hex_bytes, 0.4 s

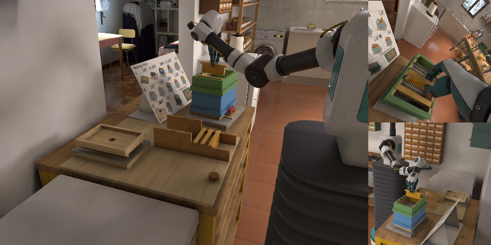R 143 291 1308, -1 100 4, 45 -3 89, 10, tips 14 35 124, 23 60 125, 7 60 125, -10 43 56, -22 42 51. Base. Camera 572, 1 42 91, 100 -1 0

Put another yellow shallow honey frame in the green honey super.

7F47E49D97D785D802FFF800800800800800800800800800800800800800800800800800800
